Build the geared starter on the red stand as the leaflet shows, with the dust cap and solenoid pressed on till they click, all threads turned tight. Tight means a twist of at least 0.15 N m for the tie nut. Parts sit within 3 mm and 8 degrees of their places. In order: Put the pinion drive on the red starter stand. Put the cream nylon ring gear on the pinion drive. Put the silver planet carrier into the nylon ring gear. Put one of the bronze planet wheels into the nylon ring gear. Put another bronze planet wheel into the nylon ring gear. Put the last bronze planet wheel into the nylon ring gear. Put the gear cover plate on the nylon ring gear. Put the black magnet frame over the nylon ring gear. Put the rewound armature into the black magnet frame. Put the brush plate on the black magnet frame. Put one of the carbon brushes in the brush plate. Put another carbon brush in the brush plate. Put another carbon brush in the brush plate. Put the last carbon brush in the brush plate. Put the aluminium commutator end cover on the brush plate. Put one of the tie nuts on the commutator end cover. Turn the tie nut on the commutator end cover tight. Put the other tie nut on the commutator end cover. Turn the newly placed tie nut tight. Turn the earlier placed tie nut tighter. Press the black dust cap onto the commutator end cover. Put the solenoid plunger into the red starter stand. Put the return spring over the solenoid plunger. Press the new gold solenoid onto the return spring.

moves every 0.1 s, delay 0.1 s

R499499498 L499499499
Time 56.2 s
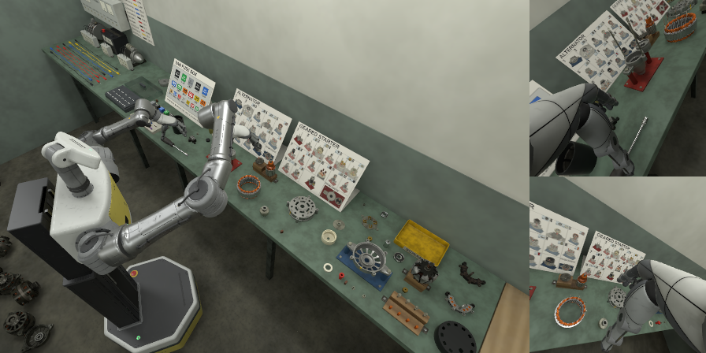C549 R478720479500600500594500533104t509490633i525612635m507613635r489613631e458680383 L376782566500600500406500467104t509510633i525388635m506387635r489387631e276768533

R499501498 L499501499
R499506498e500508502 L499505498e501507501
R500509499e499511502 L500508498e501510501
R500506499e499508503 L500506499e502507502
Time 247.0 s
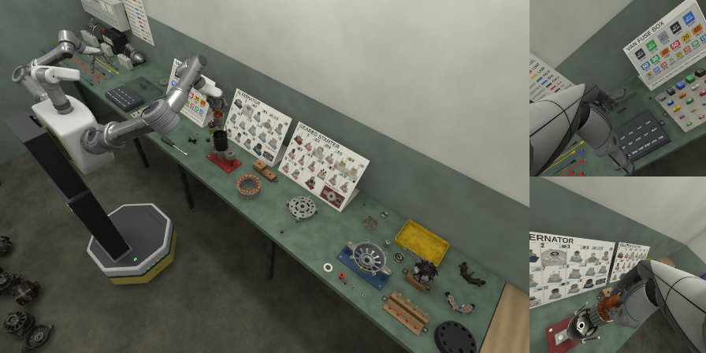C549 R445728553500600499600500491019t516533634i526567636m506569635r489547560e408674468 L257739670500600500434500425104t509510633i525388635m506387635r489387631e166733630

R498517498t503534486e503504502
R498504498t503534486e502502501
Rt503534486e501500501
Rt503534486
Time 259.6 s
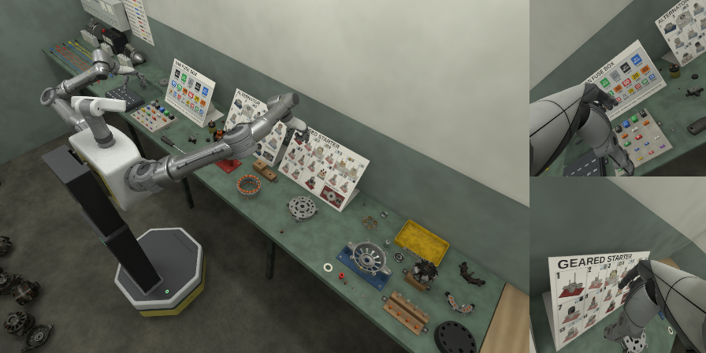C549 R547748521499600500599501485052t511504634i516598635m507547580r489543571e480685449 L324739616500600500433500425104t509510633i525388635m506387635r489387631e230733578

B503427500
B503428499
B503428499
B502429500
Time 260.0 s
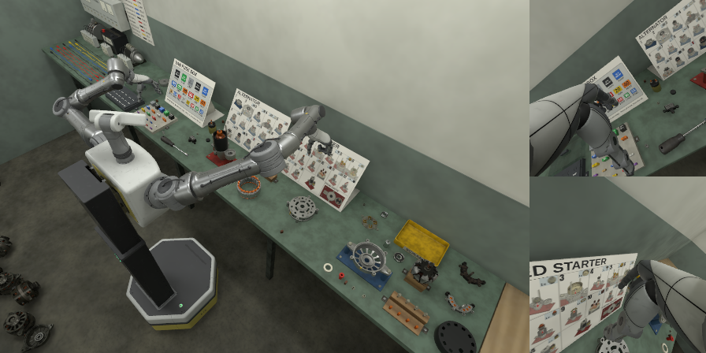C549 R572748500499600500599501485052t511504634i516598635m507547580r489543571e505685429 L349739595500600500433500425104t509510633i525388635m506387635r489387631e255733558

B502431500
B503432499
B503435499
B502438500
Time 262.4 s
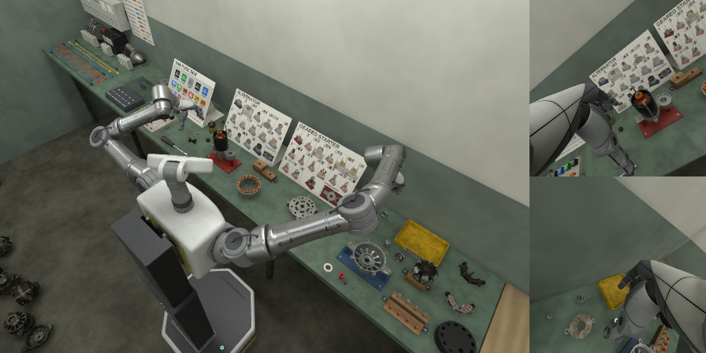C549 R635752447500600500599500484052t511504634i516598635m507547580r489543571e572686373 L413739542500600500433500426104t509510633i525388635m506387635r489387631e322733503

R499544498
R499549497
R499550497501501499500
R499550498
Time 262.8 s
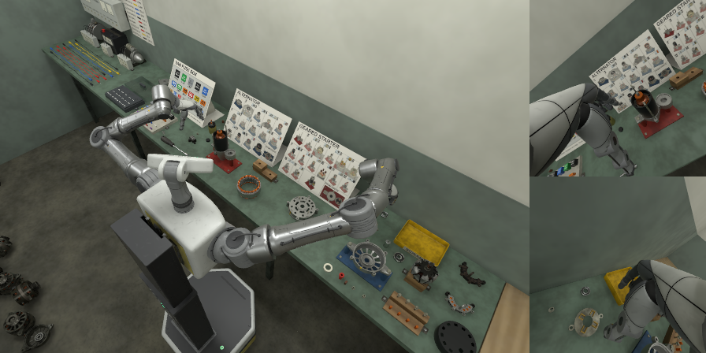C549 R635775447500600500599500484052t511504634i516598635m507547580r489544571e575696375 L413739542500600500433500426104t509510633i525388635m506387635r489387631e322733503

R499549499
R499547499e504523513
R500542498e503521513
R500533498e502518511
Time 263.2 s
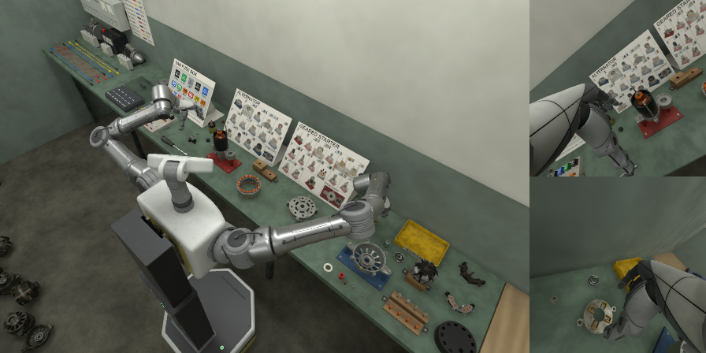C549 R635794447500600500599500483052t511504634i516598635m507547580r489543571e577703379 L413739542500600500433500426104t509510633i525388635m506387635r489387631e322733503

R499523499
R499512499
R499503499500500500500
hold
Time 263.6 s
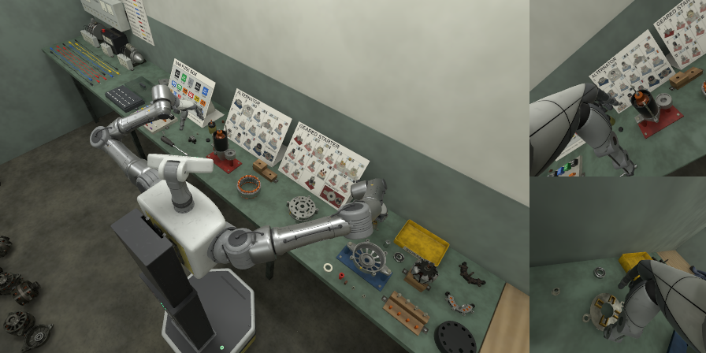C549 R635803447500600500599500483052t511504634i516598635m507547580r489543571e577709381 L413739542500600500433500426104t509510633i525388635m506387635r489387631e322733503

hold
R500506499
R499513499
R499515499
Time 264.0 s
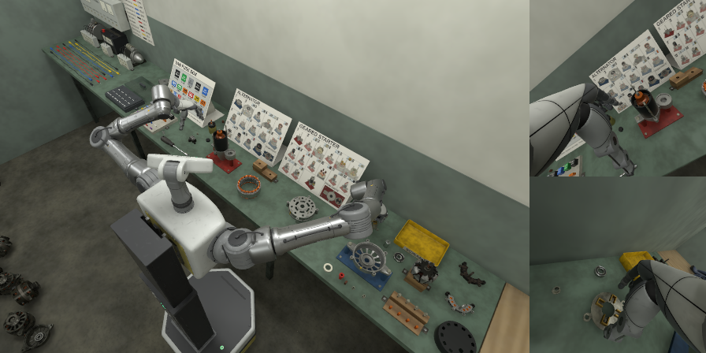C549 R635805447500600500599500483052t511504634i516598635m507547580r489543571e577709382 L413739542500600500433500426104t509510633i525388635m506387635r489387631e322733503

R499512499
R499507499
hold
hold
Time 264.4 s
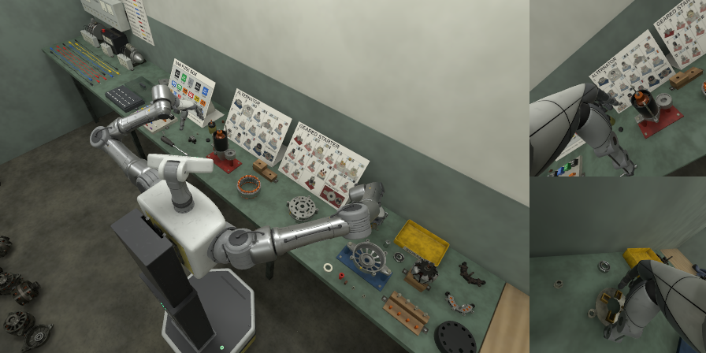C549 R635809447500600500599500483052t511504634i516598635m507547580r489543571e578713383 L413739542500600500433500426104t509510633i525388635m506387635r489387631e322733503

Rt500502500i500499500
Rt501505500i500495500
Rt501505500
Rt501505500i500495500
Rt501505500i500495500
Ri500495500
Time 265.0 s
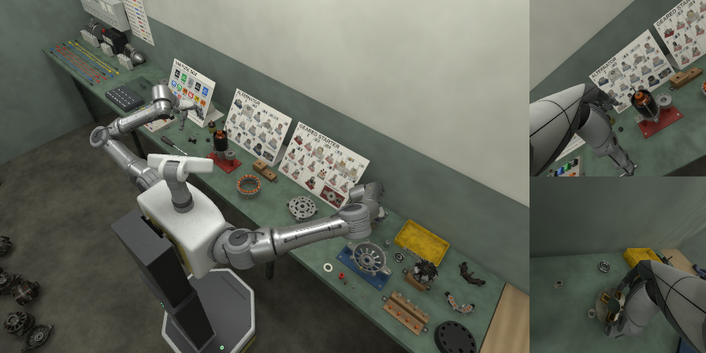C549 R635809447500600500599500483042t512511634i516591635m507547580r489543571e578713383 L413739542500600500433500426104t509510633i525388635m506387635r489387631e322733503

Rt501504500i500495500
Rt500501500i500498500
Rt500507500i501493500m500500498r500500499
Rt500512499i501488499m500500496r500500497
Rt500514499i501486499
Rt501515499i501485499m500500497r500500497
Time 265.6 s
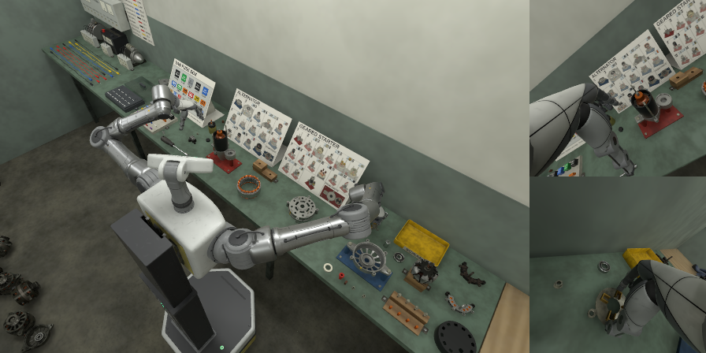C549 R635809447500600500599500483039t512513634i516588635m507547577r489544569e578713383 L413739542500600500433500426104t509510633i525388635m506387635r489387631e322733503

Rt501515499m500500497r500500497
Rt501515499m500500497r500500497
Rt501515498m500500497r500500497
Rt500515498i501485498m500500497r500501497
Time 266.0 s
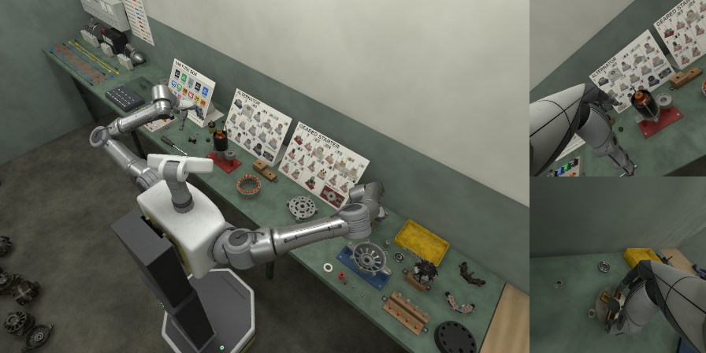C549 R635809447500600500599500483039t512513634i516588636m507547574r489544565e578713383 L413739542500600500433500426104t509510633i525388635m506387635r489387631e322733503

Rt500515498m500500497r500501497
R500497499t500515499m500500497r500501497
R499486498t500515499m500501497r500501498
R499472498500501500500t500515499
